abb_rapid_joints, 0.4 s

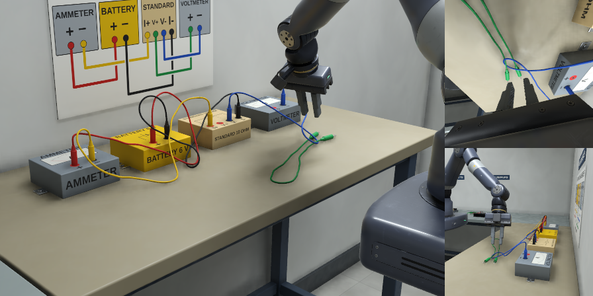R joints 26 58 67 -30 43 75, 571 -332 77, 7 -42 -91, 99 16 0, 22. Torso joints 528. Camera -202 862 472, 63 -71 -33, -75 -66 1
MoveAbsJ [25.8,58.2,67.4,-30.1,43.5,75.1], vmax, fine, tool0;
g_MoveTo 22.4;
Set_torso [527.5];

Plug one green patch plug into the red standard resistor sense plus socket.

MoveAbsJ [26.1,58.9,66.8,-30.4,44.5,77.9], vmax, fine, tool0;
g_MoveTo 26.4;
